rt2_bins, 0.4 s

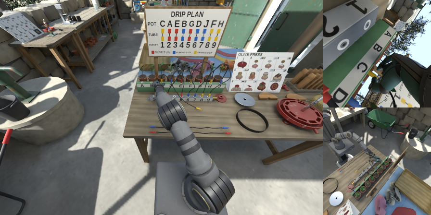R 719 178 949, 84 -48 -24, 49 87 -1, 12, tips 13 22 91, 14 56 91, 6 37 56. Base. Head 1 50. Camera 17 161 1491, 64 1 -77, 2 -100 0

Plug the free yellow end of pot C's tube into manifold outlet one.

0 50 122 139 160 166 128 219 129 129 128 128 127 128 128 128 131 128 128 128 128 128
